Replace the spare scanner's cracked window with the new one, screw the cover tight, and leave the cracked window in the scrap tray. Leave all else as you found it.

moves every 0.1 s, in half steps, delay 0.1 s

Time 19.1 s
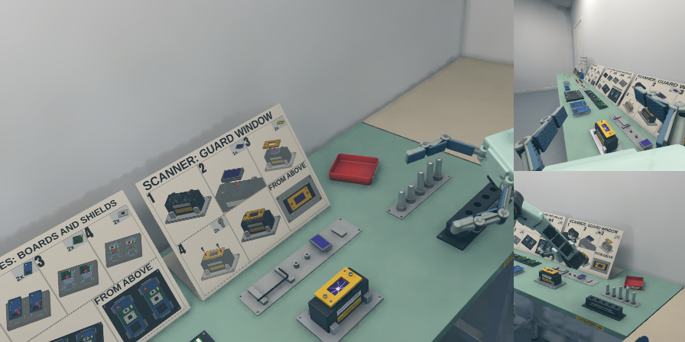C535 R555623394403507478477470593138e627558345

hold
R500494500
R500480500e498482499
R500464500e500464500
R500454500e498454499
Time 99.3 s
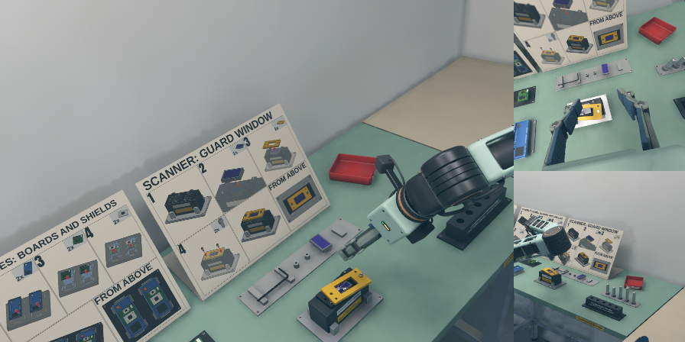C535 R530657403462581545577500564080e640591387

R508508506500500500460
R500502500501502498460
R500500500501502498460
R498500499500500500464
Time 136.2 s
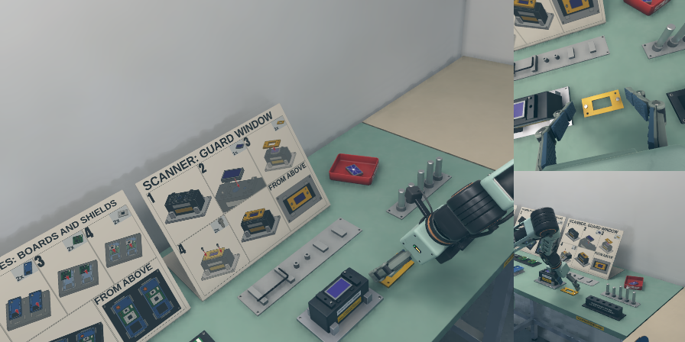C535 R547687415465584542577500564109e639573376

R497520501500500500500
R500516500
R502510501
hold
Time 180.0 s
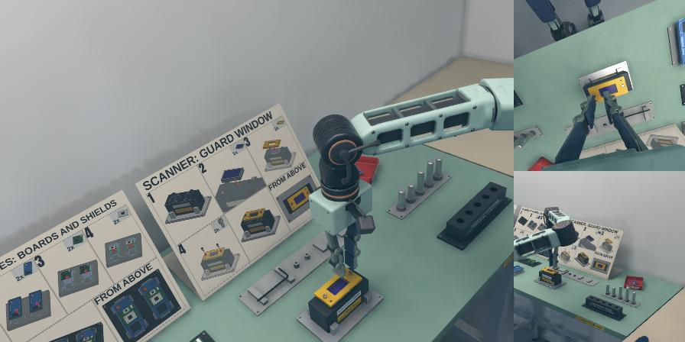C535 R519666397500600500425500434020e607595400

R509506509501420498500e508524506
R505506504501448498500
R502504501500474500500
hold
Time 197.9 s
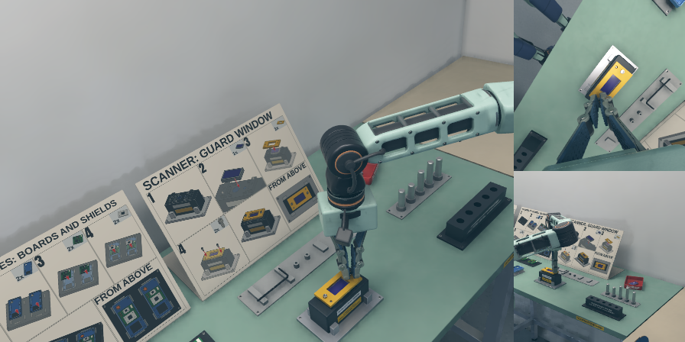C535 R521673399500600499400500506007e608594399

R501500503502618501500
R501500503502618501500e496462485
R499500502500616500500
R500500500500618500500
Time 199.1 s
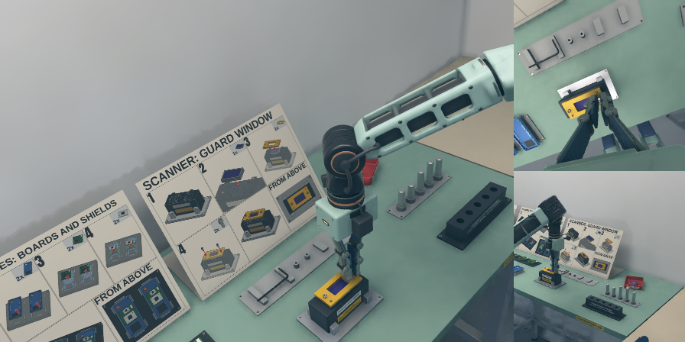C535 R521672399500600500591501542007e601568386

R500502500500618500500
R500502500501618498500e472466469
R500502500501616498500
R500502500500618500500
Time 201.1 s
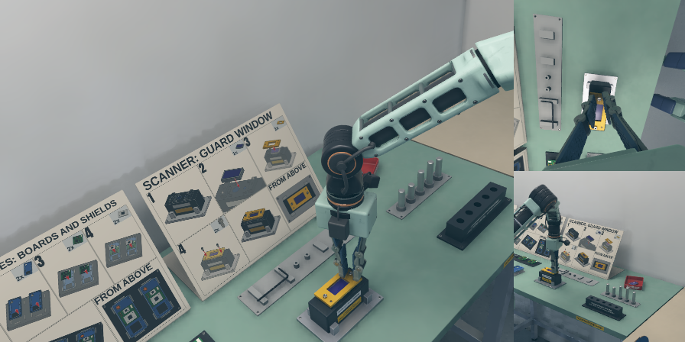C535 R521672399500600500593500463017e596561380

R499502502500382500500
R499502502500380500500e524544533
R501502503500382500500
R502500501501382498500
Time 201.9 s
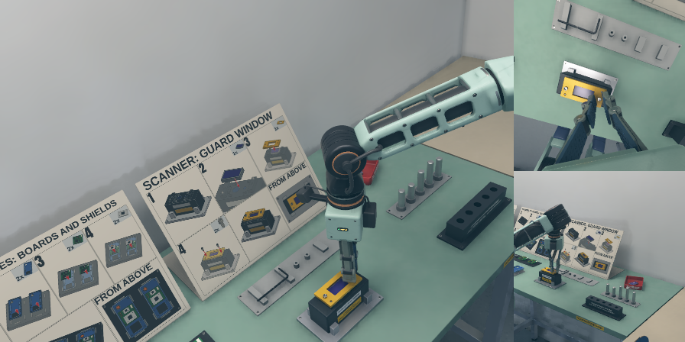C535 R521672399500600500518500598017e606578393

R498502499501382498500
R500500500501384498500e507542519
R502500501501382498500
R500502500500380500500
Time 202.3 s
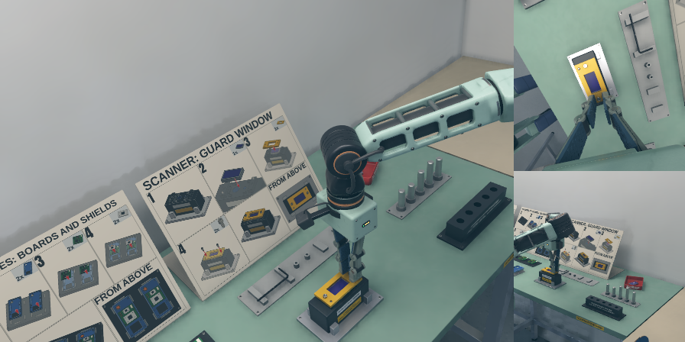C535 R521673399500600500436500577017e608587397

R498502499500382500500e505536513
R500500500501382498500
R500500500501384498500e501534512
R500500500501380498500
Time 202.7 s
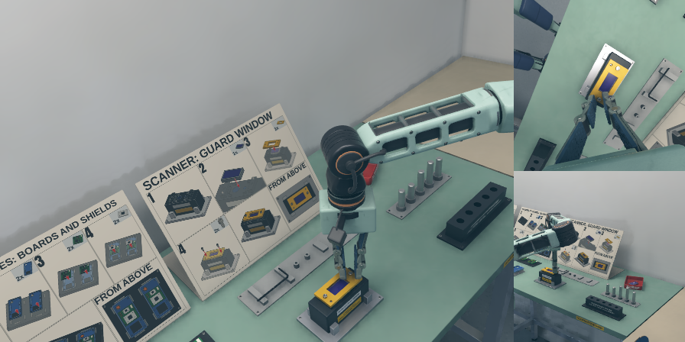C535 R521673399500600500400500499017e609595400

R500502500501380498500
R500502500501382498500e500530509
R500500500501380498500
R500500500501400498500e499524506
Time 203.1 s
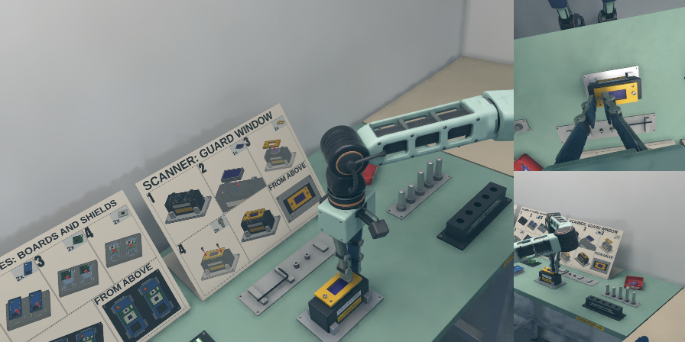C535 R521673399500600500438500421017e609601402

R500502500501444498500
hold
hold
R500500500500502500483
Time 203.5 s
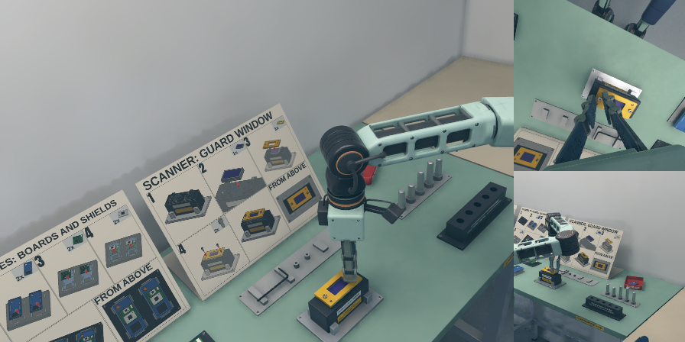C535 R521673399500600500481500402017e609604402

hold
R501502498
R500500500500500500500
hold
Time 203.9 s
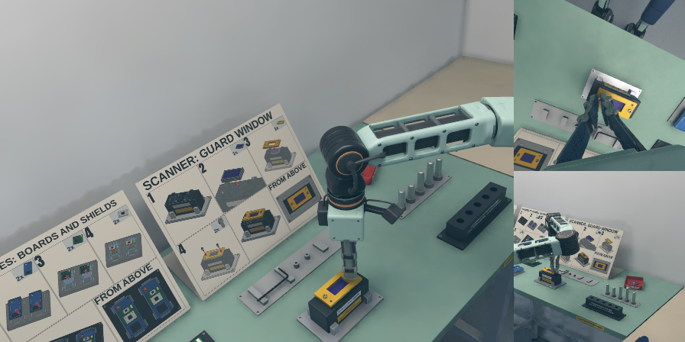C535 R521673399500600500480500402008e609604402

hold
R500500500500502500500
R500500500500540500500
R500500500499586502500e500482496
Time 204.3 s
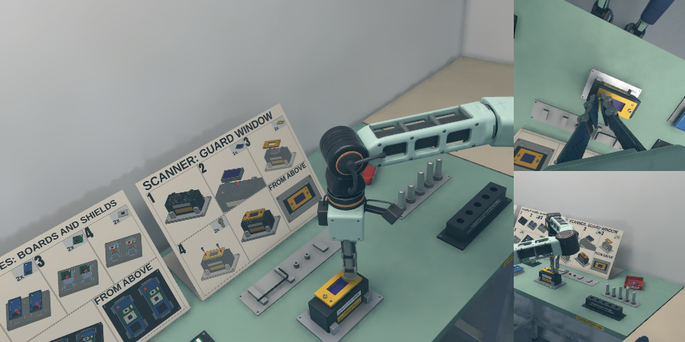C535 R521673399500600500476500403007e609604402

R500500500499610502500
R500500500499616502500e501476494
R500500500500618500500
R500500500500618500500e500472491
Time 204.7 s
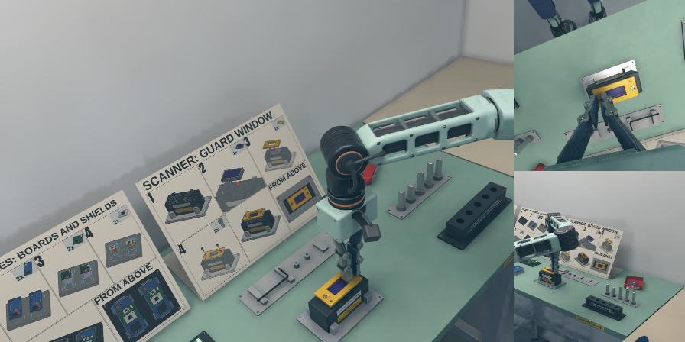C535 R521673399500600500413500452007e609599401

R500500500499618502500
R502500501499618502500
R500500500500620500500e499466488
R500500500500620500500
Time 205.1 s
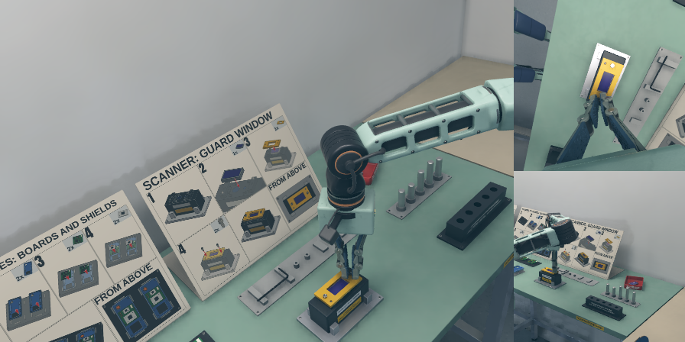C535 R521673399500600500407500537007e609592399

R500500500500616500500
R500500500502618501500e494464484
R500500500502620501500
R500500500500620500500
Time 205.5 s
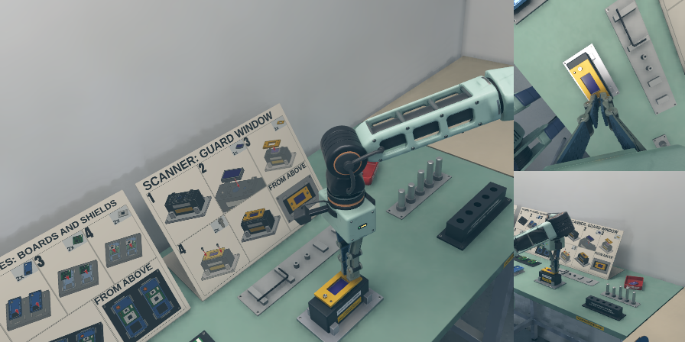C535 R521673399500600500469500595007e607585396

R500500500500620500500e488460479
R500500500500618500500
R500500500500618500500
R500500500500618500500
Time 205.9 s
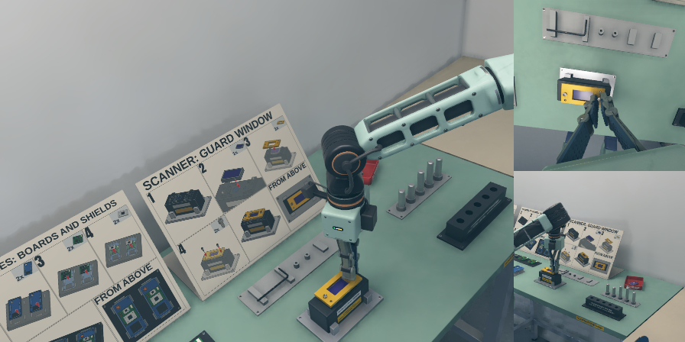C535 R521673399500600500555500583007e605576391

R500500500500618500500e481460474
R500502500500618500500
R500502500500618500500
R500502500500618500500e475462469
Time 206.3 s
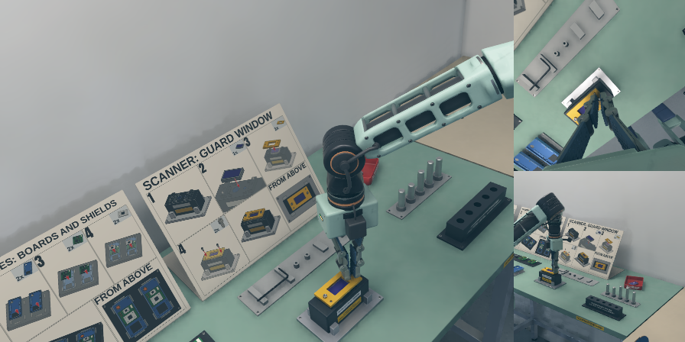C535 R521673399500600499599501511007e600567385

R500502500500620500500
R500502500501620498500e471468467
R500502500501616498500
R500502500500614500500
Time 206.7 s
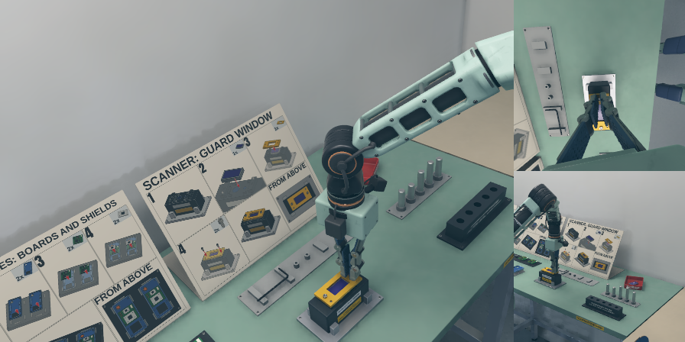C535 R521673400500600500571500429007e595559378

R500502500500578500500
R500500500501532498500
hold
hold
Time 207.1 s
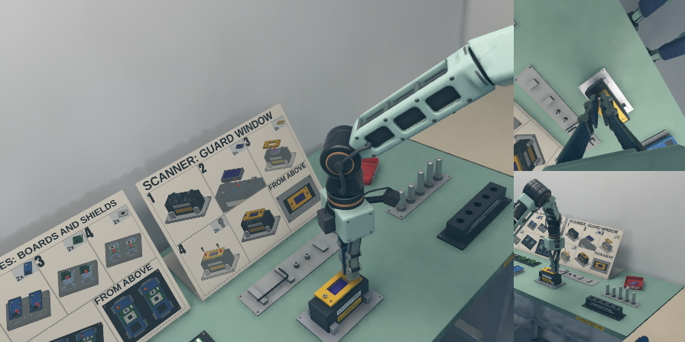C535 R521673400500600500531500405007e590555373

R500500500500498500514
R500500500500498500509
hold
R500502500500500500500
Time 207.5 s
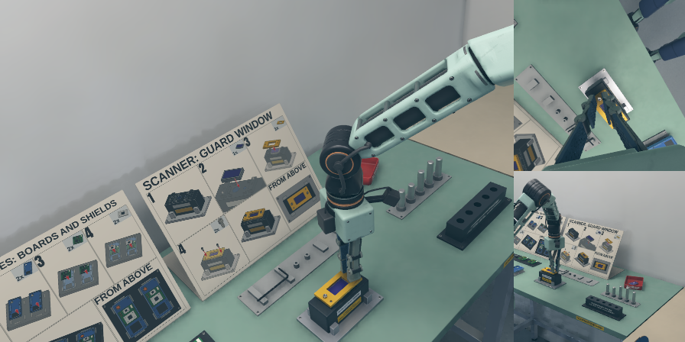C535 R521672400500600500532500405016e590555373

R500502500500498500500
R500502500500460500500
R500502500500412500500e526524530
R502502501500388500500
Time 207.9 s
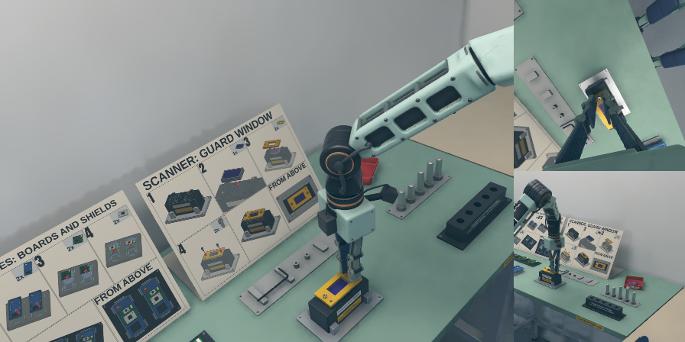C535 R521672399500600500550500414016e591555374

R502502501500382500500
R500502500500382500500
R500502500500382500500e527540537
R499502502501382498500
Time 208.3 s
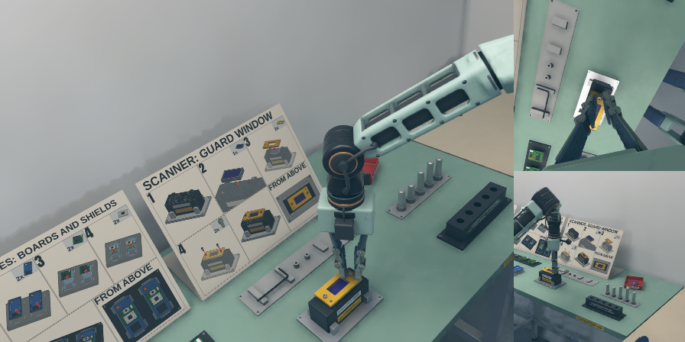C535 R521672399500600500599500484016e597562381

R501502503501382498500
R500502500500382500500e525544531
R501502498500382500500
R500502500500382500500
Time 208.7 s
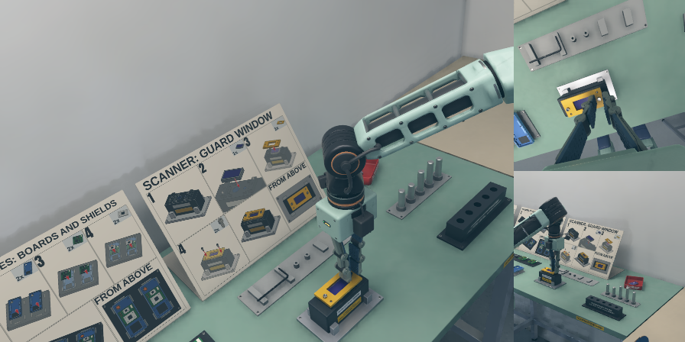C535 R521672400500600500575500566016e603571388

R500502500501382498500e514544526
R500502500501382498500
R500502500501382498500
R500502500500384500500e510542520
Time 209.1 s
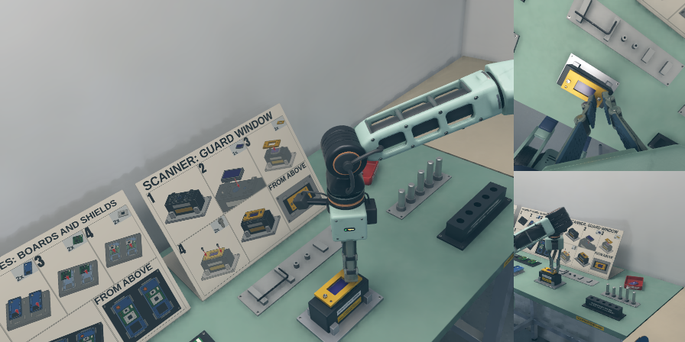C535 R521673399500600500496500600016e606580394

R500502500500380500500
R502502501501382498500e508542517
R500502500501382498500
R500502500499382497500
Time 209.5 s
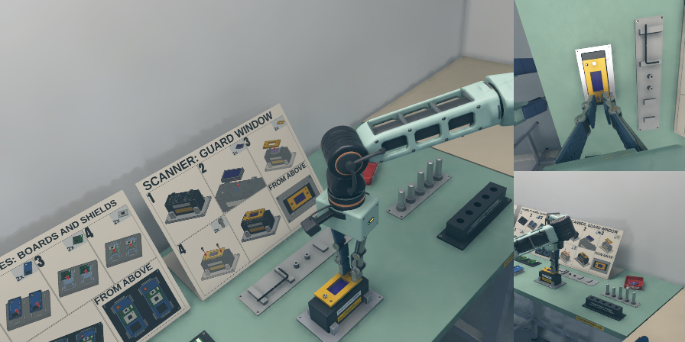C535 R521673399500600500420500560016e608589397

R502502501501380498500e502536514
R500502500500382500500
R500502500500382500500e502534510
R499502502501382498500
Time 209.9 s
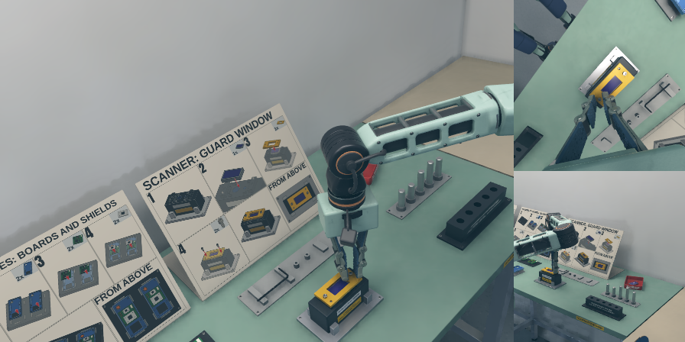C535 R521673399500600500403500476016e609596400

R500502500501380498500e500532509
R500502500501382498500
R501502498501384498500e501528507
R500502500500422500500
